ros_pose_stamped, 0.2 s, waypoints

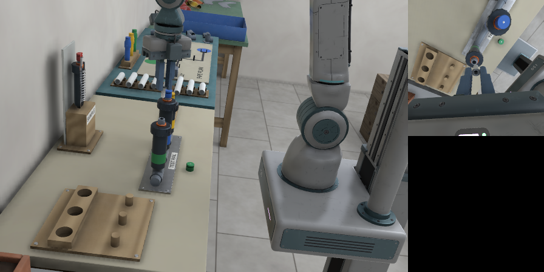R 466 -22 1096, 0 0 -100, -83 -56 0, 14. Camera 390 1003 1469, -3 -90 -44, -99 -2 12
pose: {position: {x: 0.4663, y: -0.0222, z: 1.0956}, orientation: {x: -0.882, y: 0.470, z: 0.003, w: 0.001}}
gripper: {position: 0.0143}

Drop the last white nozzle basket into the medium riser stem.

pose: {position: {x: 0.4657, y: -0.0096, z: 1.0666}, orientation: {x: -0.891, y: 0.454, z: 0.003, w: 0.002}}
gripper: {position: 0.0107}
